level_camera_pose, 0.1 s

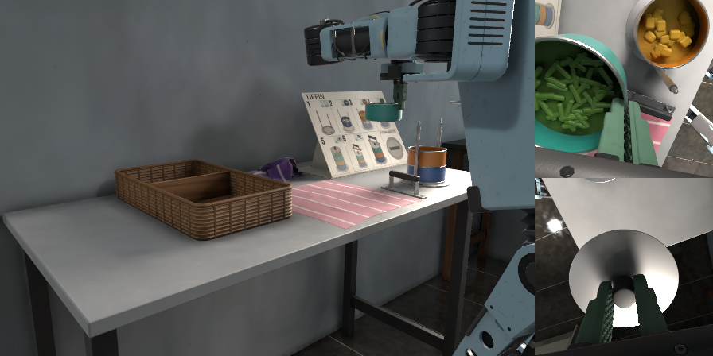R 634 47 1384, 3 100 -1, -52 2 85, 21. L 384 72 1268, -1 100 -1, 66 0 -75, 3. Base. Camera 304, 0 22 98, 100 0 0
R658512596503600499448502585021 L596518567499600499566500425003 B500500500

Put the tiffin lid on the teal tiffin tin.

R658512596503600500448502585000 L603521570499600500565501424000
